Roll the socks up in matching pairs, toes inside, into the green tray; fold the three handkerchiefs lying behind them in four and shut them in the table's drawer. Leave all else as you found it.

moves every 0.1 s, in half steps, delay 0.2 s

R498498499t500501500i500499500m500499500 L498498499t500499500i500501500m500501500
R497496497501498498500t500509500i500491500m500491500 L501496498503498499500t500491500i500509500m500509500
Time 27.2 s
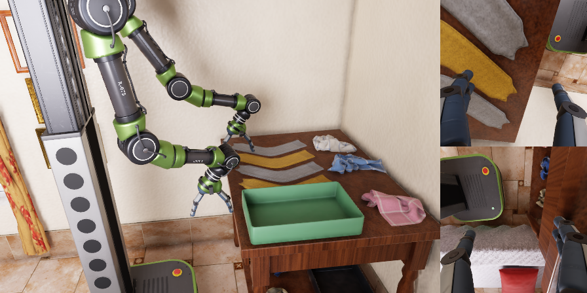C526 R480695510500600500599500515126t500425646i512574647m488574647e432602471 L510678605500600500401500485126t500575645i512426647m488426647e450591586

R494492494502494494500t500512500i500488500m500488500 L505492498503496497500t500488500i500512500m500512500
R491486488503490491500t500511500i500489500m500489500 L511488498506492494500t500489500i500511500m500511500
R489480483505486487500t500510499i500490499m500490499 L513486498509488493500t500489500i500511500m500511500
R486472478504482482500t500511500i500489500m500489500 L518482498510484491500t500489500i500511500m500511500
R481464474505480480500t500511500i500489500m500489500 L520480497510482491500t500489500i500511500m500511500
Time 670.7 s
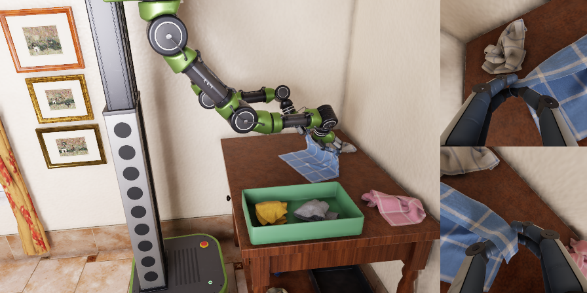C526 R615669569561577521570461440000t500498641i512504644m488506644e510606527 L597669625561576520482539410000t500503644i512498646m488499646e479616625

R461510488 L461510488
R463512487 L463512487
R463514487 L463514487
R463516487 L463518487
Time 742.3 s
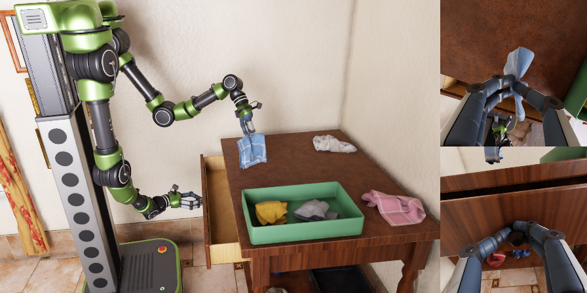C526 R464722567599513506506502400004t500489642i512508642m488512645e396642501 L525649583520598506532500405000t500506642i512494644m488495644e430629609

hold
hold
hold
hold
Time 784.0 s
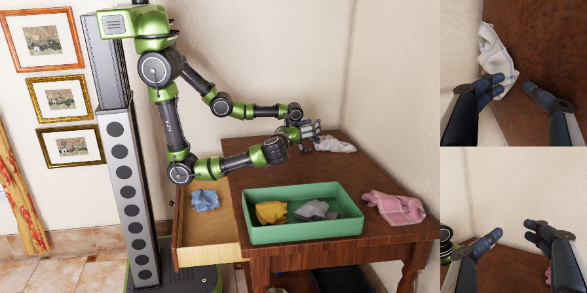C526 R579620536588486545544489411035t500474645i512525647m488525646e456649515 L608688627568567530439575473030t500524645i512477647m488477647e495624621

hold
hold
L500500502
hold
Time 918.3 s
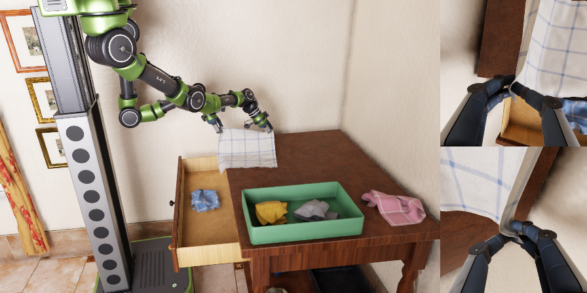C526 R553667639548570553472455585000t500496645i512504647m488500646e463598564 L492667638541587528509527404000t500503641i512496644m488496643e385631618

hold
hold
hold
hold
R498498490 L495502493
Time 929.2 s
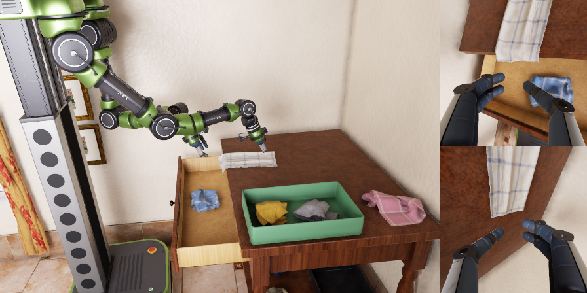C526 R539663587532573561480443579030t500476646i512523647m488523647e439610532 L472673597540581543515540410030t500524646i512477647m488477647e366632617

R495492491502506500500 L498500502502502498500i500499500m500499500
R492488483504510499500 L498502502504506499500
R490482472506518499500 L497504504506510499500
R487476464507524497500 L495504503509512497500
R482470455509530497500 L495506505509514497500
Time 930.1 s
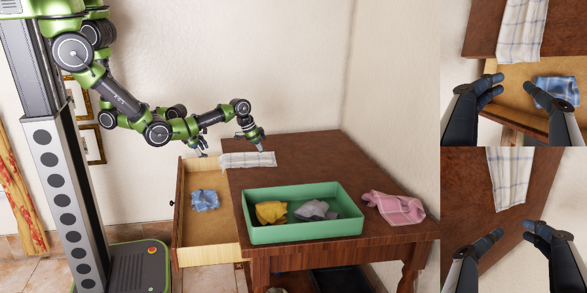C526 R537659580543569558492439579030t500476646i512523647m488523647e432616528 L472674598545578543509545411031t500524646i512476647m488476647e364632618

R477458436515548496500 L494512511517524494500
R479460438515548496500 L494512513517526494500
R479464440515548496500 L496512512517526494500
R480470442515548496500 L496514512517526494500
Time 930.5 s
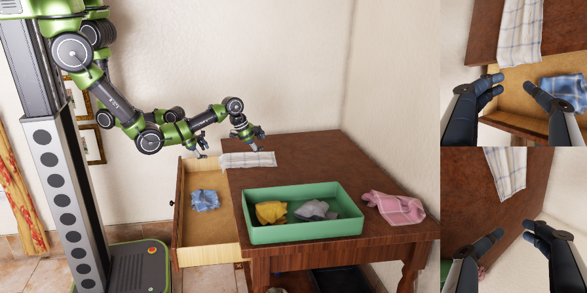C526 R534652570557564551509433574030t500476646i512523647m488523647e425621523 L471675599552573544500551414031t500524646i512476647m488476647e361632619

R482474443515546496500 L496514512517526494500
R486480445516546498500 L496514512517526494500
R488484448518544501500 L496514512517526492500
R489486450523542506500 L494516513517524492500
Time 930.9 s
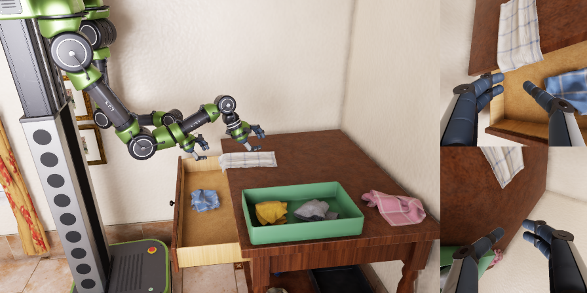C526 R532647561570559540525427564030t500476646i512523647m488523647e419624521 L471677601560568542490559420031t500524646i512476647m488476647e358631620

R489490452529538508500 L494516511517524494500
R489490452533534511500 L496516512517526494500
R491492452534532513500 L496516512517526494500
R491492452536530514500 L496516512517526494500
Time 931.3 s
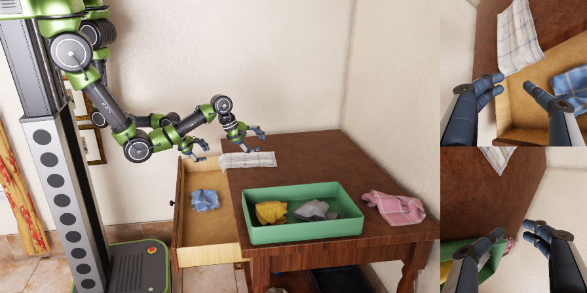C526 R531645553577557529539421548030t500476646i512523647m488523647e416625518 L471680603568562540482567428031t500524646i512476647m488476647e354631621

R491492454536530515500 L497516510517526494500t500502500i500499500m500499500
R491494454536530515500 L497516510519526495500
R493492454536532513500 L496518512519526493500
R493494454536532514500 L496518512517526492500
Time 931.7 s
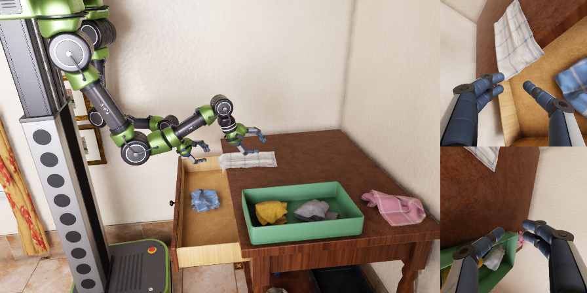C526 R529644545578557527551418525030t500476646i512523647m488523647e416626515 L471682605575556535474573437031t500525646i512476647m488476647e351630621

R492494456536532514500 L499516510517526492500
R492494458536530514500 L499516510517524494500
R492494458536530514500 L501518510517524494500
R492494458536530514500 L501518510517524494500
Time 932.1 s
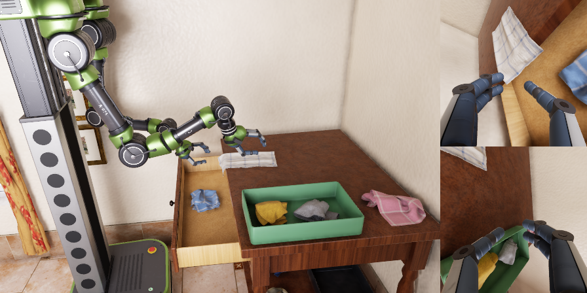C526 R528643538578558525560420499030t500476646i512523647m488523647e415626512 L471685606581550529469580449034t500526646i512475647m488475647e349630622

R494494461536532515500 L501520510517526494500
R494494461536532515500 L502520510517526494500
R493494463536532514500 L502520510517526494500
R495494463536530514500 L504518511517526494500
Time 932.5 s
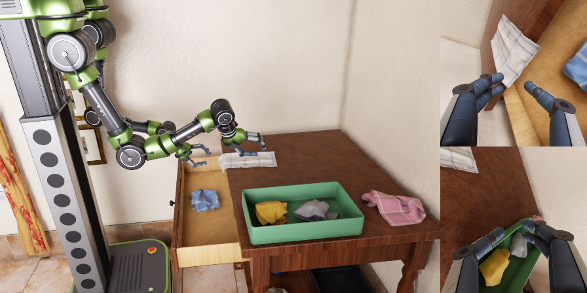C526 R528643532577559523563427474030t500476646i512523647m488523647e415627509 L471688608586546523465585461034t500526646i512475647m488475647e347630621

R495496465536530514500 L504520511517526494500
R495496465536532514500 L504520511517526494500
R497496467536532514500 L504520511517524492500
R496496469536532514500 L506518511517524492500
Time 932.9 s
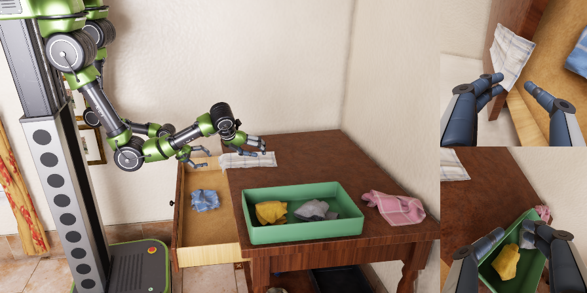C526 R527642526577560522562440450030t500476646i512523647m488523647e414627507 L472691609590541514463589474034t500526646i512475647m488475647e346629620

R498496471534530513500 L506518511517524494500
R498498473534528513500 L507518509515522494500
R498498475532528513500 L505518509515520496500
R499498480529524510500 L503514507513516496500
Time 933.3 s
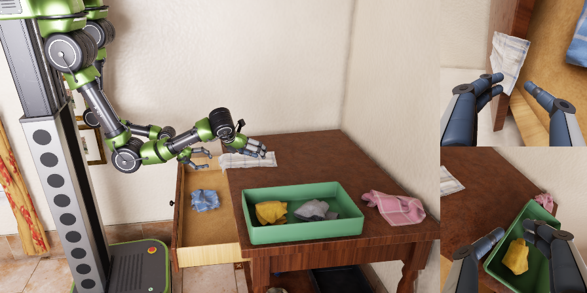C526 R527642521576562521556456430030t500476646i512523647m488523647e413627505 L474694611593537505464592487034t500526646i512475647m488475647e347630619

R498498484525522510500 L503512507510514498500
R500498488519518507500 L501510504509512497500
R499498490515514506500 L501508504507510497500
L500506502504508499500
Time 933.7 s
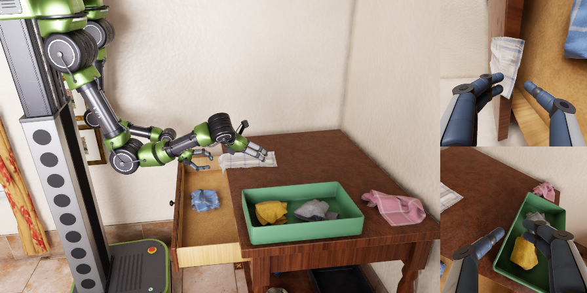C526 R527642518574564521547472417030t500476646i512523647m488523647e412627503 L474696612594535499465594497034t500526646i512475647m488475647e348630618

R499498496506504501500
hold
hold
hold
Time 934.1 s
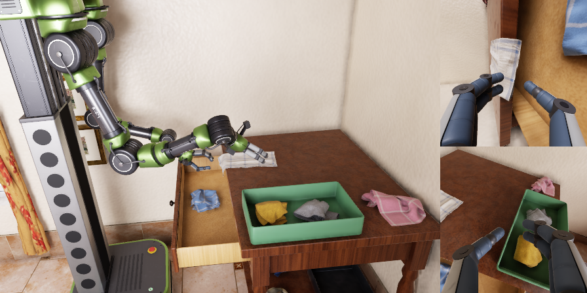C526 R527642516574564520543479412030t500476646i512523647m488523647e412628503 L475698612594534495466594502034t500526646i512475647m488475647e348630617

hold
hold
R498498502
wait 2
R498498502 L502500500t500503500i500497500m500497500
L506500499
L510500498500498498500
L512500498t500504500i500495500m500495500
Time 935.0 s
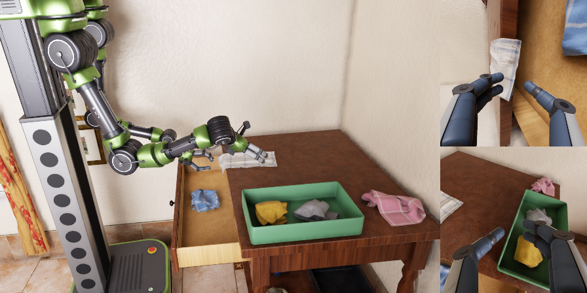C526 R527642516574564521543479412030t500476646i512523647m488523647e412628503 L475698612594534495466594502035t500527646i512475647m488475647e348630617

L515502496
L514502498
L514502498500498498500
L512500498t500502500i500498500m500498500
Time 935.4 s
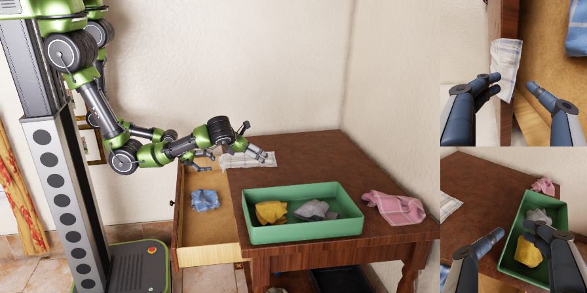C526 R527642516574564521543479412030t500476646i512523647m488523647e412628503 L477698611594534496466594502044t500531646i512470647m488470647e350630617

L512500498
L515500496500498498500
L515500496
L515500496
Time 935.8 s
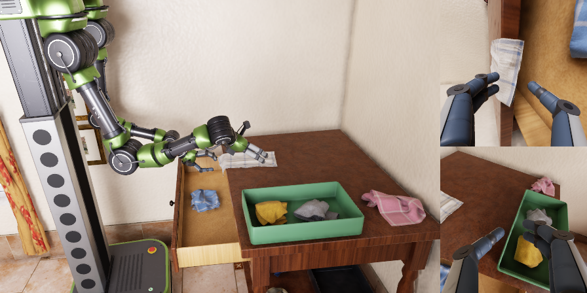C526 R527642516574564521543479412030t500476646i512523647m488523647e412628503 L479698611594533497467594502048t500533646i512468647m488468647e352631617

L514500498498498498500
L514500498
L514500498
L514500498500498498500
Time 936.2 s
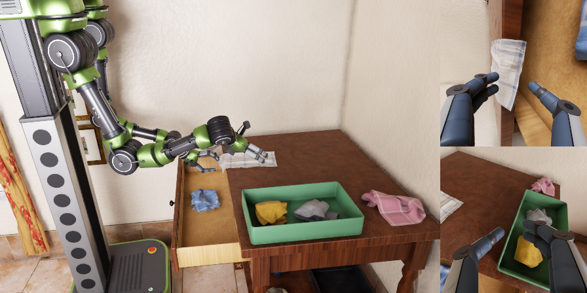C526 R527642516574564521543479412030t500476646i512523647m488523647e412628503 L482699611595532497468595501049t500533646i512468647m488468647e355631617

L514500500
L514500500
L514500500
L514498500
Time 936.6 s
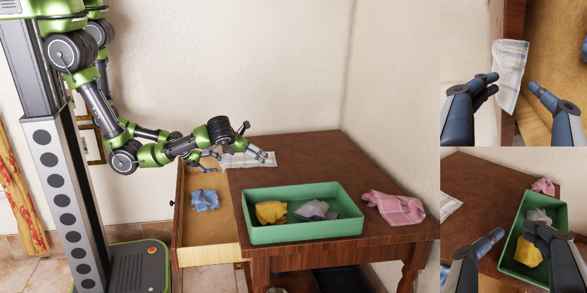C526 R527642516574564521543479412030t500476646i512523647m488523647e412628503 L484699610595531498469595501049t500533646i512468647m488468647e357631617

L514498500
L514498500
L514500500
L514498500
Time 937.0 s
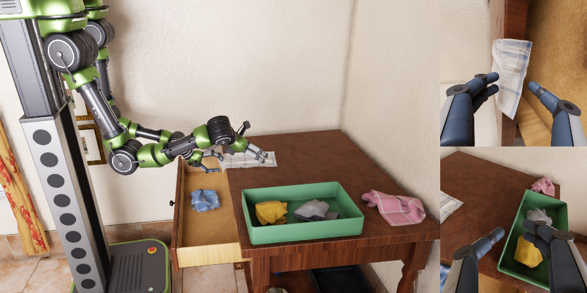C526 R527642516574564521543479412030t500476646i512523647m488523647e412628503 L487699610595531498469595501049t500533646i512468647m488468647e360632617

L514498500
L514496500
L514496502
L512496502
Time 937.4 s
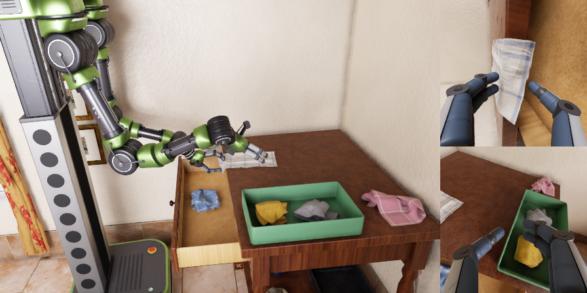C526 R527642516574564521543479412030t500476646i512523647m488523647e412628503 L489699610595531498469595501049t500533646i512468647m488468647e362632617

L510498501
hold
hold
hold
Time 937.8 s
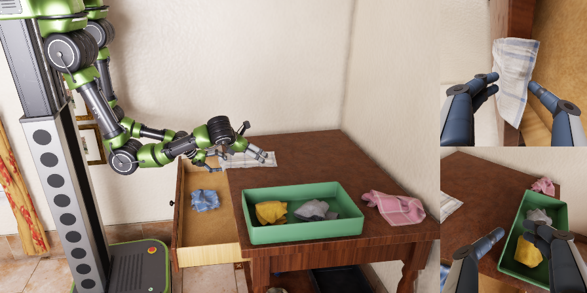C526 R527642516574564521543479412030t500476646i512523647m488523647e412628503 L491698610595531499469595501049t500533646i512468647m488468647e364632617

L498498500
hold
Lt500499500i500501500m500501500
L499498504500498498500
L501498508t500498500i500502500m500502500
L501496510
L500494512t500497500i500502500m500502500
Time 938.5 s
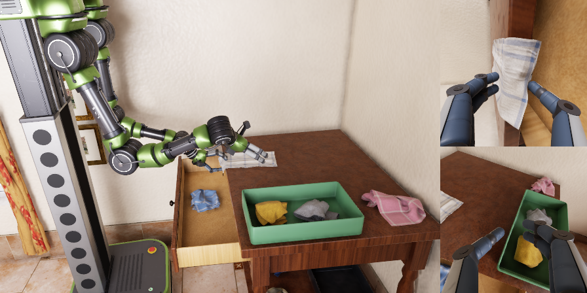C526 R527642516574564521543479412030t500476646i512523647m488523647e412628503 L492698610595531499469595501048t500533646i512468647m488468647e364632617

L499492510i500502500
L495490507t500497500i500502500m500503500
L495488505t500496499i500503499m500504499
L493486503t500498499i500502499m500502499
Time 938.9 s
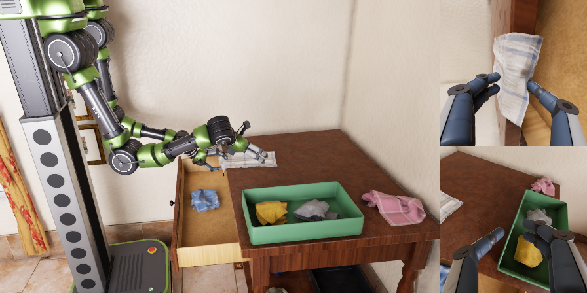C526 R527642516574564521543479412030t500476646i512523647m488523647e412628503 L492698612595530499470595501044t500531646i512470647m488470647e364632617

L496486501t500496499i500503499m500503499
L494486499t500490497i500507498m500507498
L494486497t500497500i500504500m500504500
L492486497t500499500i500500501m500501500
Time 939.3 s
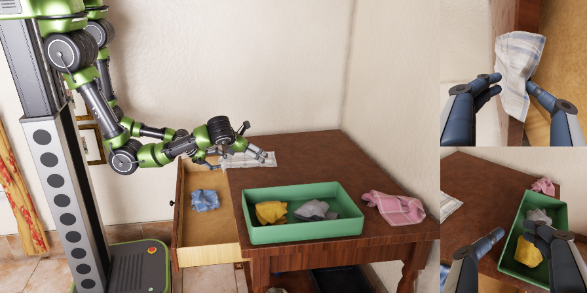C526 R527642516574564521543479412030t500476646i512523647m488523647e412628503 L492696613595530499470595501037t500527645i512472646m488473646e363632617

L492486497t500492498i500506499m500506499
L492488497t500499501i500503501m500502501
L494490497t500492498i500507499m500506499
Lt500504502i500498501m500498501
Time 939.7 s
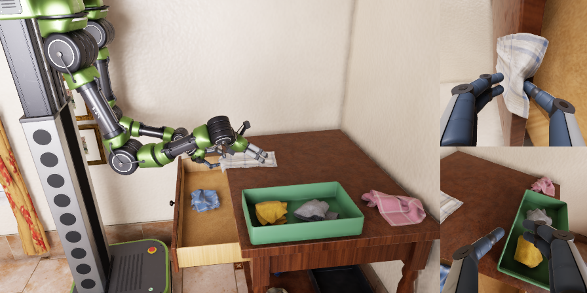C526 R527642516574564521543479412030t500476646i512523647m488523647e412628503 L491694612595531499469595500028t500522644i512476646m488477646e361632617

L498496500i500499501m500499501
hold
hold
hold
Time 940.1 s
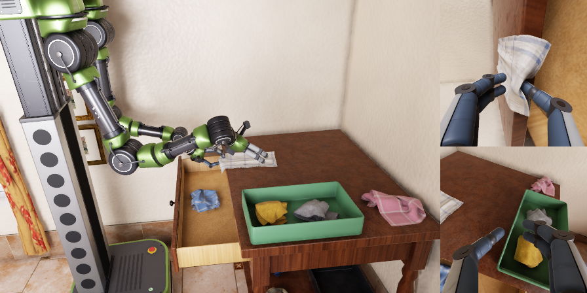C526 R527642516574564521543479412030t500476646i512523647m488523647e412628503 L490693612595530499470595500024t500520645i512479646m488479646e361632617

hold
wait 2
L496494499498502500500
L492490501
L488486500
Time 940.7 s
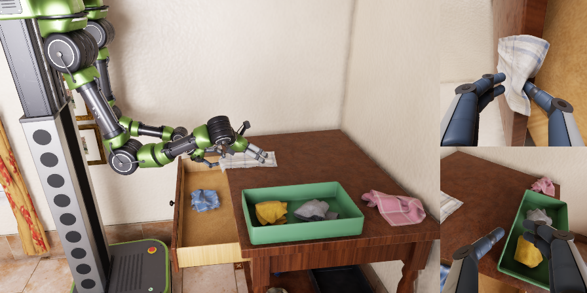C526 R527642516574564521543479412030t500476646i512523647m488523647e412628503 L490693612595530499470595501026t500522646i512479647m488479647e361632617

L486486500
L486488500
L486488500
L488488500500500500500
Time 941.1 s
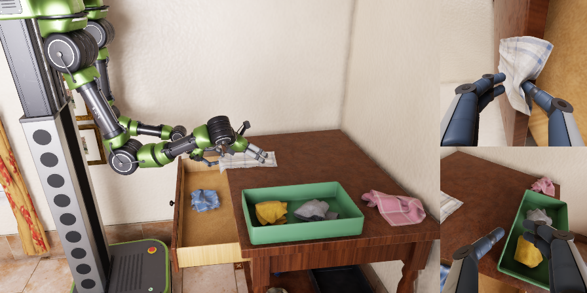C526 R527642516574564521543479412030t500476646i512523647m488523647e412628503 L489691612595530498469595500026t500522646i512479647m488479647e359632617

L490490501
hold
hold
hold
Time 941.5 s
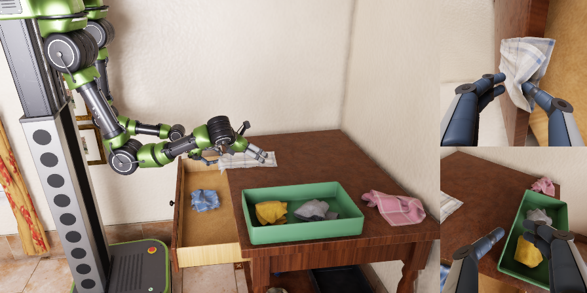C526 R527642516574564521543479412030t500476646i512523647m488523647e412628503 L487690612595531498469595500026t500522646i512479647m488479647e357631617

hold
hold
hold
hold
